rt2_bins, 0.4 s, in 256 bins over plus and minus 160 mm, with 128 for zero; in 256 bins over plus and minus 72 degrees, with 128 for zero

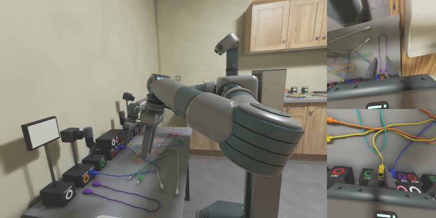R 745 7 844, 28 9 -96, -7 100 7, 19. L 405 441 1021, 27 -1 -96, 0 100 -1, 31. Base. Camera 175 955 1301, 28 -94 -20, -96 -27 -6

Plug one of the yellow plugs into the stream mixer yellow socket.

0 148 129 129 128 128 128 255 127 128 128 128 128 128 194 127 128 128
